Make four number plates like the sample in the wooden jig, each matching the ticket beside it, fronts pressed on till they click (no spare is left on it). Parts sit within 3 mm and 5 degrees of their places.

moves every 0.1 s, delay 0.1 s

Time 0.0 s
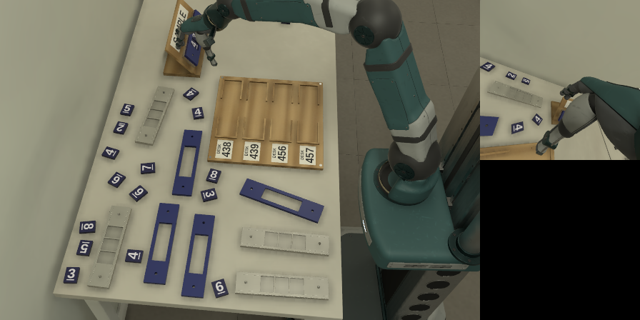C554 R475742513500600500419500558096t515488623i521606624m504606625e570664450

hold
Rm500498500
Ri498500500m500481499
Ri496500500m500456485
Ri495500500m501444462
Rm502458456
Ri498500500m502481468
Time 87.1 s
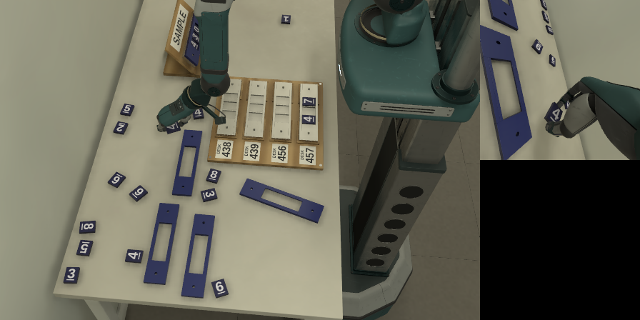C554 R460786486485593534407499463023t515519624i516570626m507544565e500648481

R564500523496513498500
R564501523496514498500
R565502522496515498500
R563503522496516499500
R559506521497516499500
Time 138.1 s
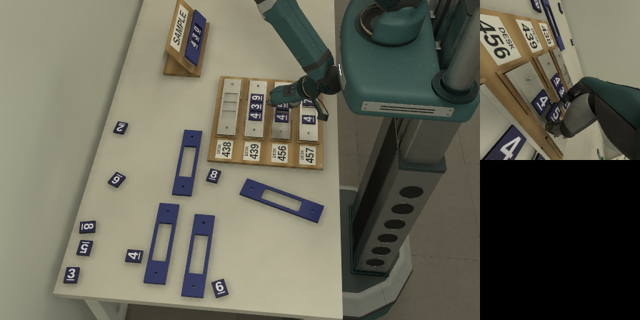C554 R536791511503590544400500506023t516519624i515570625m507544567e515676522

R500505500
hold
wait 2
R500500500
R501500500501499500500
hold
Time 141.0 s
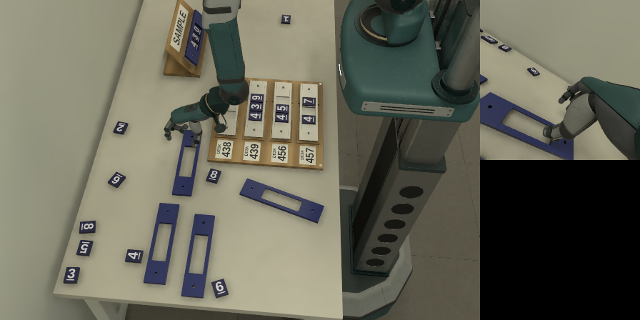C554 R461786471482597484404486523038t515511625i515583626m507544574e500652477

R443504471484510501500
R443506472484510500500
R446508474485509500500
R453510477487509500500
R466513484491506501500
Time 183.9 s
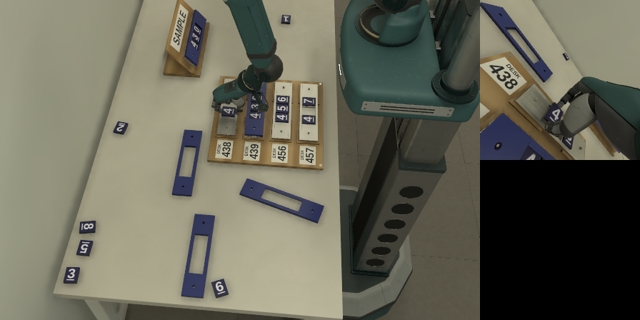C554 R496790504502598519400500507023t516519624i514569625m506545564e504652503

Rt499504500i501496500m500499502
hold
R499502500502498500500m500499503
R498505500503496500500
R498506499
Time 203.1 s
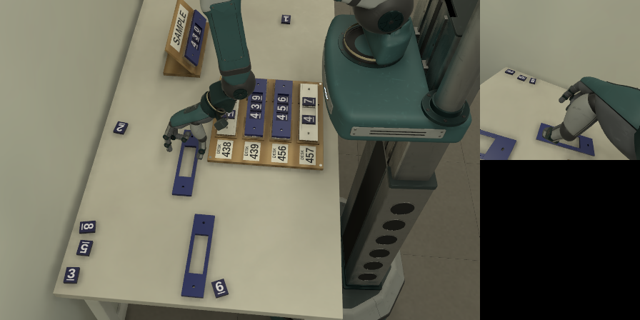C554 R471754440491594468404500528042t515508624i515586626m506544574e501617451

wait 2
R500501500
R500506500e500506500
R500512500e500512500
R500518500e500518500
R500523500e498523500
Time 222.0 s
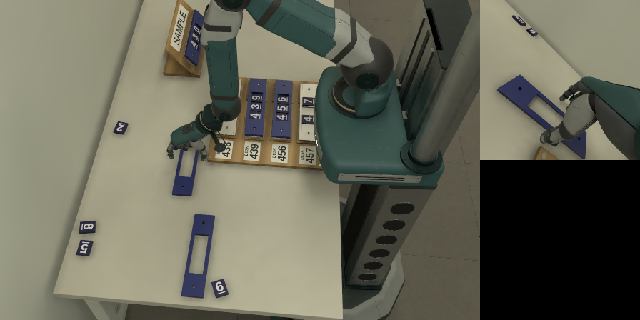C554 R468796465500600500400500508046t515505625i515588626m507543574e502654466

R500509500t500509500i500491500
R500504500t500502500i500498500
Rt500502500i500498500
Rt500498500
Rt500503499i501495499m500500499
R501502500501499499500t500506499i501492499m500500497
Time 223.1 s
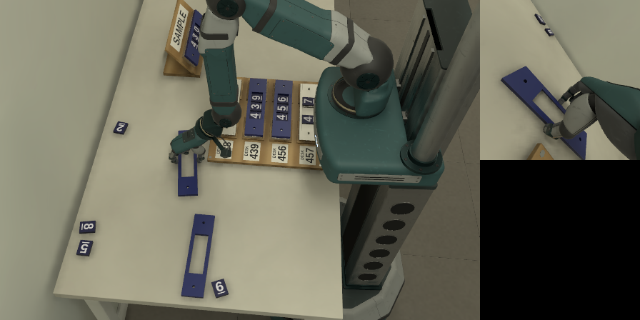C554 R468799465498599513401499490032t517514624i515579626m507544570e500658465

R502503497514481504500m500500497
R503503497515480505500
R503503497516480506500i501492499m500500497
R503504497517480509500
R503504497516482509500
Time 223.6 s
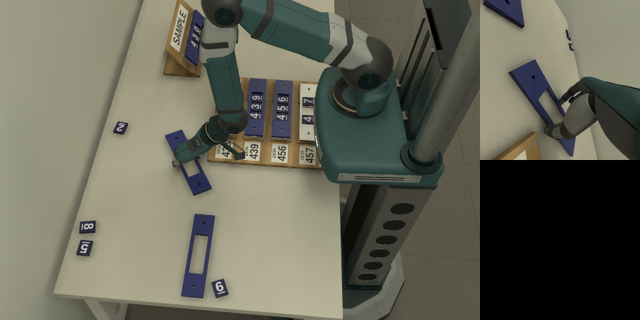C554 R468799465479590538412499452032t515514624i515579625m507544565e498661462

R502503499511489506500t501507500m500501499
R501500500
R501490500
R501478502
R506467514499505499500
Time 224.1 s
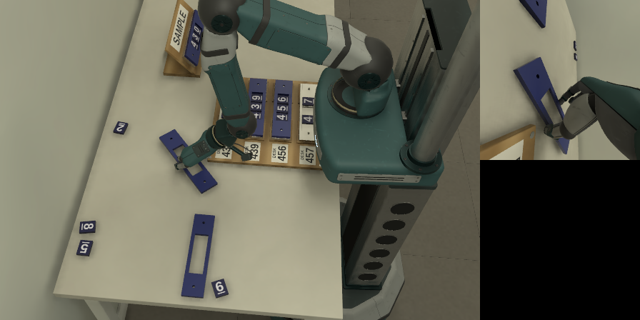C554 R468796465467583545419500441033t515514624i515578625m507545564e497664461

R513464529497511499500
R521473546496517498500
R526486558496522498500
R528495564495524498500
R530500566495525498500
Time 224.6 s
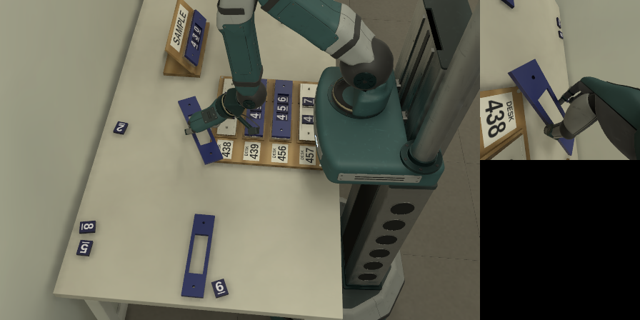C554 R478784485482587546406499465033t515514624i515578625m507545564e507649473

R533504564495525498500
R535508559496524499500
R531514544497519499500
R523517527498512500500
R513512514500506500500
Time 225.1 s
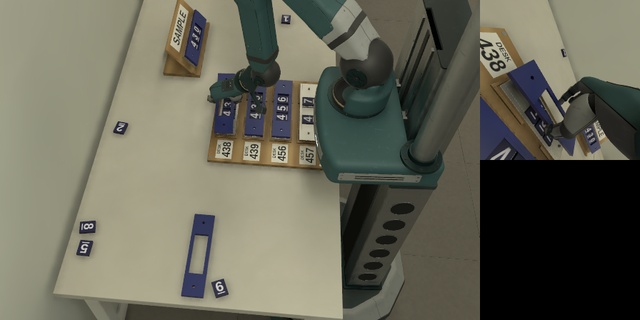C554 R495788512502591542400500504033t515514624i515578625m507545564e515650495

hold
hold
R501500501
hold
hold
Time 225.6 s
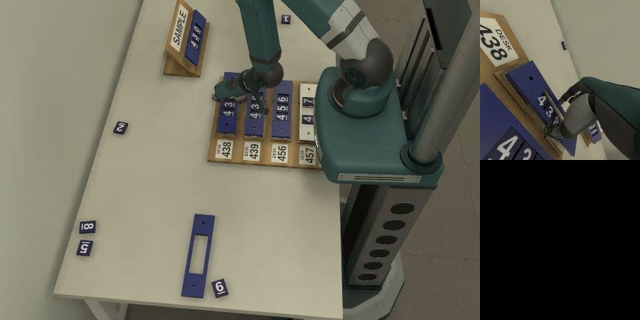C554 R497790514503591542400500507033t515514624i515578625m507545564e514653500

R499500500t501508499i500493499
R499501499
R499501499499500500500
hold
R500501500
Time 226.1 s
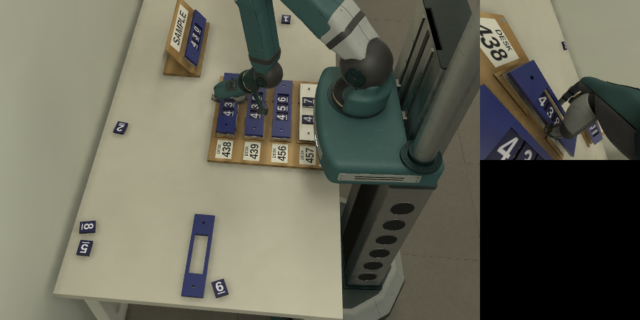C554 R496790514503591542400500508033t515514624i515579625m507545564e514654500

R500502500500500500500
R500505500
R500507500
hold
hold
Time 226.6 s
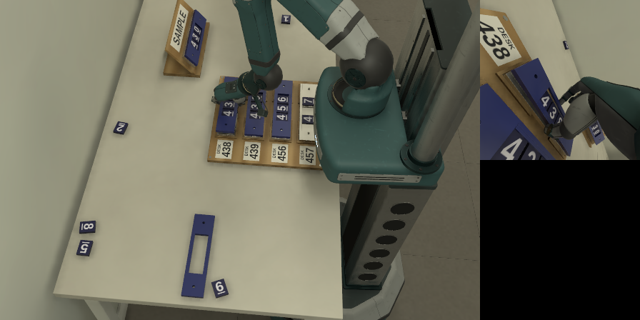C554 R496793514503591542400500508033t515514624i515578625m507545564e513656500

hold
R501502501501499500500
R501502501502499500500
R501501501501499500500
hold
hold
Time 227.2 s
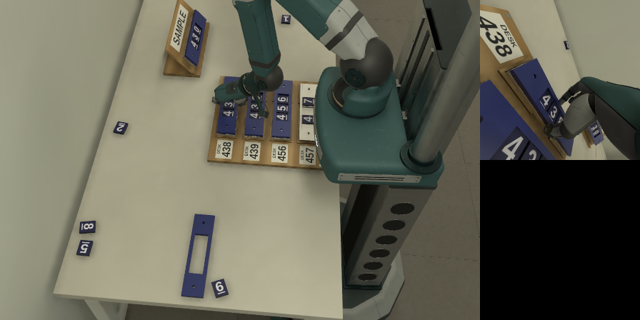C554 R497793514503590543400500506033t516514624i515579625m507545564e513657501

R500500500
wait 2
R500499500t500505500i501495500
Rt500502500i500498500
R500498500t500499500i500501500
R500497500t500497500i500503500
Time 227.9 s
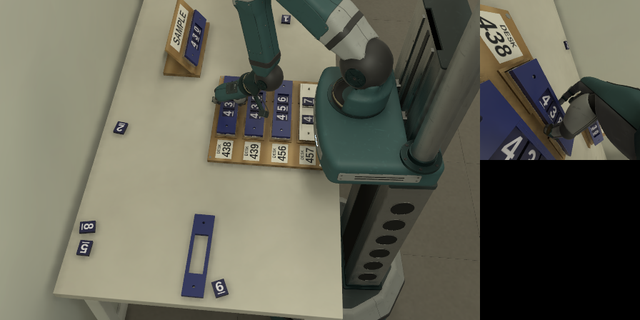C554 R497793514503590543400500506033t516513624i515579625m507545564e513656501

R497490497t500495500i500505500
R493484491498498501500t500495500i500506500m500499505
R481483475495496502500i500504500m500499507
R469487460492494503500m500499507
R462491451491494504500m499500506
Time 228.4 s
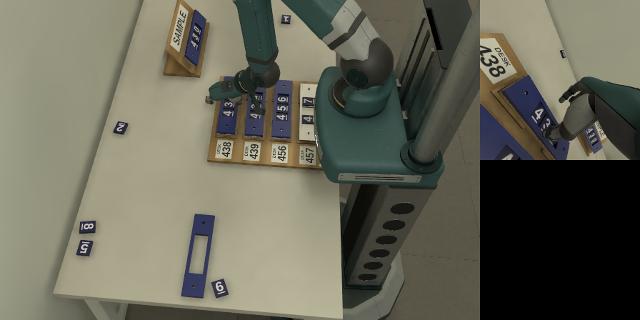C554 R491786507499592539400498503041t516508624i515585625m507543569e514650495

R460494448490494504500t499500500
R459496446489495503500
R458497445489495502500m500500501
R458498445489496502500
R458499445489497502500
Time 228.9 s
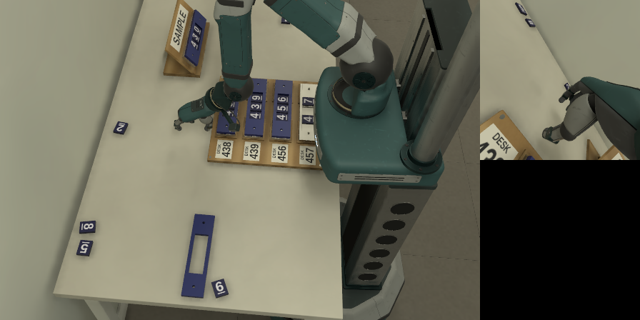C554 R470784480492597521400493494042t515508624i515586625m506543574e509646475

R458500445489498501500
R458500445488499500500
R459500445489500500500
R459500445489501499500
R458500445489502499500
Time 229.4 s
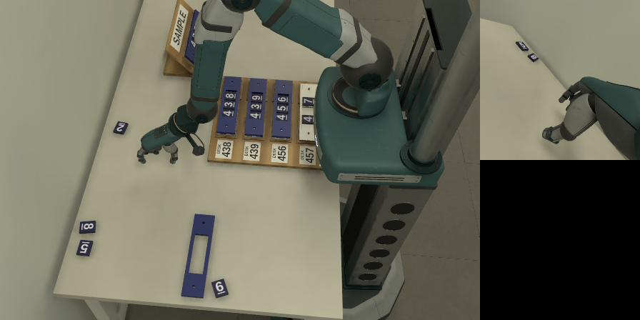C554 R448784451491600501401491493042t515508624i515586625m506543574e506649459

R459501445489502499500
R459502446489503499500
R459503447489504498500
R459505447490504498500
R459507447490504498500
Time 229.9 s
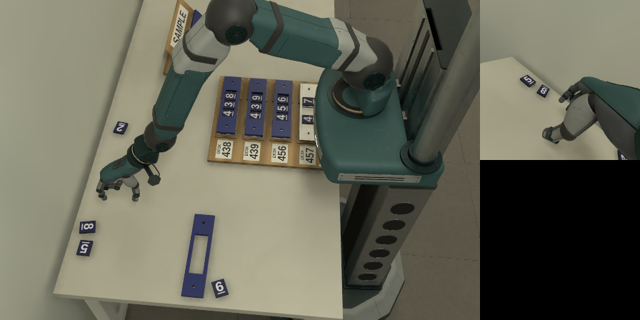C554 R426785422495598483400495500042t515508624i515586625m506543574e501658446

R460511449490505498500
R464514454491505498500
R473518466493504498500
R483519479496503499500
R492512491
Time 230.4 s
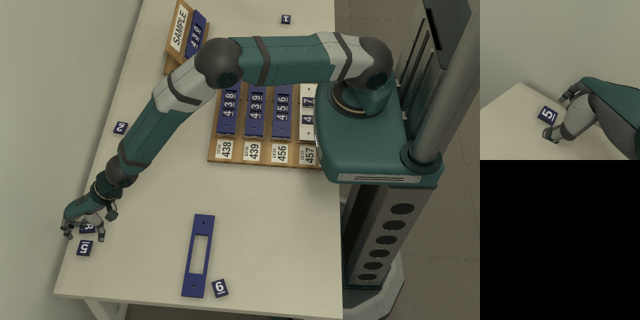C554 R408792399498595469400500508042t515508624i515586625m506543574e496677435

hold
R500500500
hold
R500502500t500506500i500494500
R500508500t500512500i500488500
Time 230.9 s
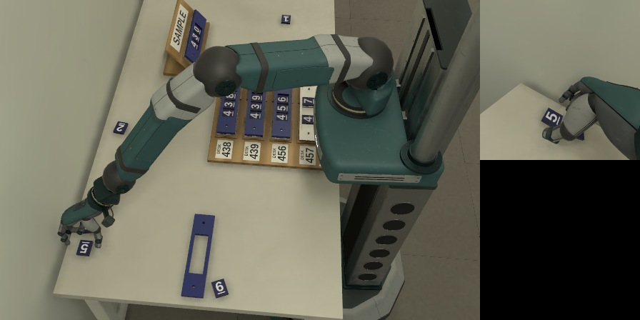C554 R407794397497595468400500509042t515508624i515586625m506543574e495681434

R500513500i500488500
R499513500t500510500i500488500
R500509500t500509500
R500504501t500509500
Rt500499500
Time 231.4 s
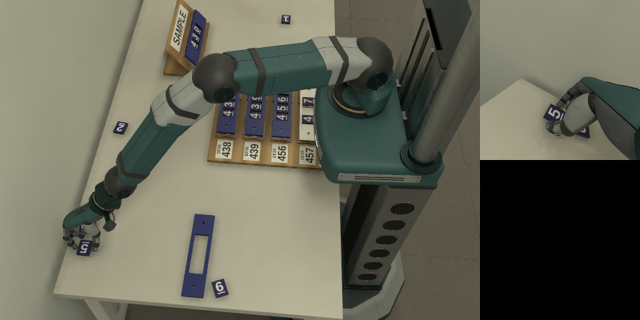C554 R407799397497595468400500509020t515522625i515570625m506543574e494686434

Rt500503499i500493499m500500499
R500502500t500505498i501491498m500500497
R501502500498502501500
R502503502490510502500t500507499m500500497
R502503503480519504500m500500497
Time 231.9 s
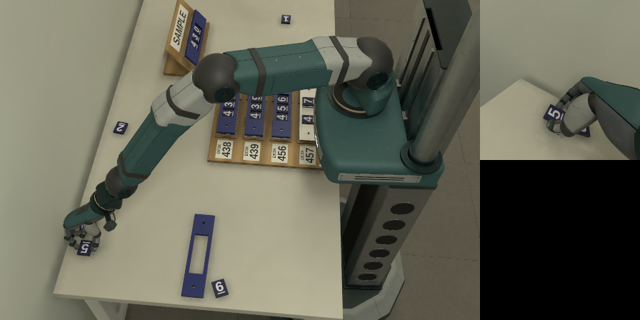C554 R407799397497594467400500510016t515523624i515566625m506543571e494686434

R503505504472523508500m500500497
R504506505470522510500t501506499m500500497
R504505504479514507500
Rm500500497
hold
